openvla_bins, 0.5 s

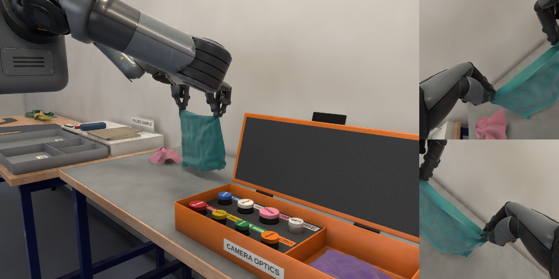R 29 -93 1135, 10 94 31, 65 -30 69, 0, tips 16 39 124, 24 50 125, 6 46 124, -14 42 56. L -103 -129 1280, 13 95 30, -80 27 -53, 0, tips 16 -40 124, 24 -48 124, 6 -52 126, -14 -43 56. Camera 397, 0 -98 -21

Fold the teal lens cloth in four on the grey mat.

125 171 134 135 125 122 0 128 128 128 128 128 128 128 128 128 128 128 128 126 170 136 131 133 122 0 128 128 128 128 128 128 128 128 128 128 128 128
